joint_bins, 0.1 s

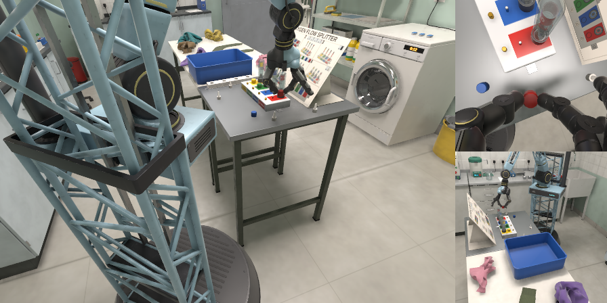R joints 24 20 -3 129 28 21 18, 562 -209 919, 26 4 -97, 32 -95 5, 17, tips 0 -22 175, 30 94 176, 0 18 177, -30 108 170. Torso joints 463. Base. Camera -334 -398 1290, 72 35 -60, 40 -91 -5

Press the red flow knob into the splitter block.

123 129 127 128 118 123 159 4 128 128 128 128 128 128 128 128 128 128 128 128 129 128 128 128
